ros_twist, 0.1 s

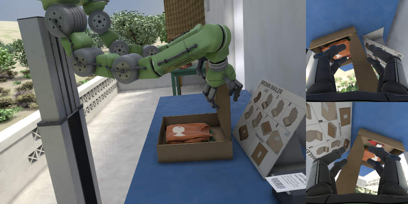R 624 -241 277, 13 45 -88, -94 -23 -26, 53, tips 18 -35 146, 18 35 146, -18 35 147, -18 -35 147. L 625 261 276, 13 -45 -89, 94 -23 26, 54, tips 19 35 146, 18 -35 147, -18 -35 147, -18 35 147. Base. Camera 500 -1163 544, -14 95 -26, 99 11 -12

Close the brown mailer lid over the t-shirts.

right_twist: {linear: {x: 0.113, y: 0.065, z: -0.002}, angular: {x: 0.00, y: -0.02, z: 0.08}}
right_gripper: {position: 0.054}
right_thumb: {thumb_x: 0.000, thumb_y: 0.000, thumb_z: 0.000}
right_index: {index_x: 0.000, index_y: 0.000, index_z: 0.000}
right_middle: {middle_x: 0.000, middle_y: 0.000, middle_z: 0.000}
right_ring: {ring_x: 0.000, ring_y: 0.000, ring_z: 0.000}
left_twist: {linear: {x: 0.115, y: -0.065, z: -0.002}, angular: {x: -0.03, y: -0.01, z: -0.08}}
left_gripper: {position: 0.054}
left_thumb: {thumb_x: 0.000, thumb_y: 0.000, thumb_z: 0.000}
left_index: {index_x: 0.000, index_y: 0.000, index_z: 0.000}
left_middle: {middle_x: 0.000, middle_y: 0.000, middle_z: 0.000}
left_ring: {ring_x: 0.000, ring_y: 0.000, ring_z: 0.000}
cmd_vel: {linear: {x: 0.000, y: 0.000}, angular: {z: 0.00}}
